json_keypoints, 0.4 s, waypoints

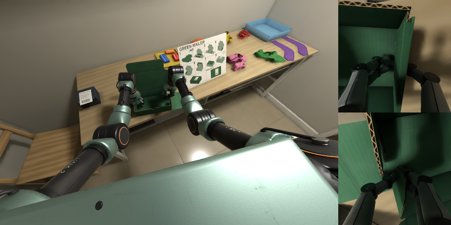R 639 -125 24, 11 20 -97, 14 97 21, 0, tips 0 -1 143, 12 14 148, -12 10 148. L 612 96 21, -2 4 -100, 2 100 4, 22, tips 0 22 145, 12 -17 145, -12 -18 144. Base. Camera 121 -17 670, 51 -12 -85, -23 -97 0
{"right": {"points": [626.1, -148.8, 141.2, 637.7, -134.5, 22.2, 640.6, -115.2, 26.5], "thumb": [0.0, -0.7, 142.5], "index": [11.5, 14.2, 148.4], "middle": [-11.5, 10.4, 147.7]}, "left": {"points": [614.5, 91.3, 140.8, 612.3, 116.7, 21.7, 611.6, 74.6, 20.2], "thumb": [0.0, 21.5, 144.6], "index": [11.5, -17.3, 145.2], "middle": [-11.5, -18.0, 143.9]}, "base": [0.0, 0.0, 0.000]}

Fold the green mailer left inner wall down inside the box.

{"right": {"points": [626.1, -148.4, 140.5, 637.7, -134.3, 21.5, 640.5, -115.0, 25.7], "thumb": [0.0, 17.6, 131.2], "index": [11.5, -9.4, 138.3], "middle": [-11.5, -9.9, 137.5]}, "left": {"points": [615.1, 97.5, 162.1, 611.9, 121.8, 41.8, 613.1, 70.0, 42.5], "thumb": [0.0, 25.6, 145.7], "index": [11.5, -22.9, 146.8], "middle": [-11.5, -23.1, 146.3]}, "base": [0.1, 0.1, 0.000]}
